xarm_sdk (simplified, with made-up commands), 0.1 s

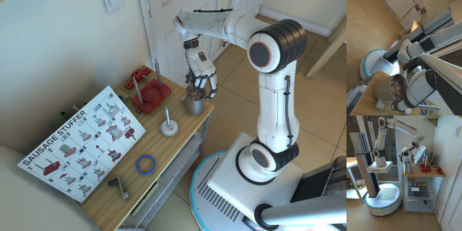R 453 -121 918, 2 25 -97, -99 13 1, 118, tips 21 -3 177, 34 136 178, 8 136 178, -14 57 94, -30 56 85. Base. Camera 157 374 1614, 36 -37 -86, -77 -63 -5
arm.set_servo_cartesian([452.6, -121.4, 918.2, 179.5, 14.7, -97.6])
arm.set_gripper_position(733)
arm.move_thumb(21.3, -2.9, 176.8)
arm.move_index(33.7, 135.9, 178.3)
arm.move_middle(8.5, 136.0, 177.9)
arm.move_ring(-14.4, 57.0, 93.9)
arm.move_little(-30.4, 55.8, 84.9)
base.move(0.0, 0.0, 0.0)

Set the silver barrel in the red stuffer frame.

arm.set_servo_cartesian([458.7, -120.8, 896.9, 178.9, 14.1, -96.2])
arm.set_gripper_position(734)
arm.move_thumb(21.5, -3.6, 176.7)
arm.move_middle(8.5, 135.4, 177.9)
arm.move_ring(-14.5, 57.1, 93.4)
arm.move_little(-29.4, 55.8, 84.6)
